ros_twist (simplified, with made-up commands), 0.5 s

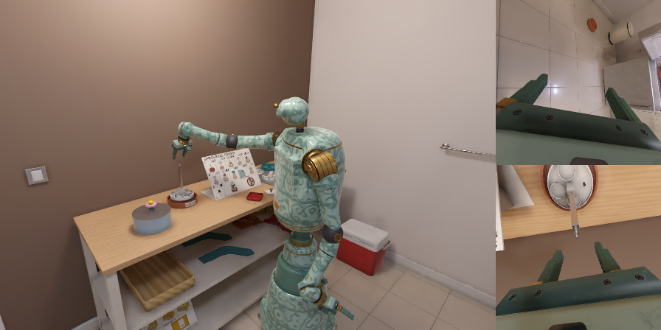R 630 -467 1173, 28 -42 -86, 82 57 -1, 60. L -77 326 589, -75 26 -60, -18 80 57, 110. Base. Camera 555 1175 1621, -20 -93 -30, -98 21 0

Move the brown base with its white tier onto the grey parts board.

right_twist: {linear: {x: 0.001, y: 0.002, z: -0.061}, angular: {x: 0.00, y: 0.00, z: -0.14}}
right_gripper: {position: 0.060}
left_twist: {linear: {x: 0.000, y: 0.000, z: 0.000}, angular: {x: 0.00, y: 0.00, z: 0.00}}
left_gripper: {position: 0.110}
cmd_vel: {linear: {x: 0.000, y: 0.000}, angular: {z: 0.000}}
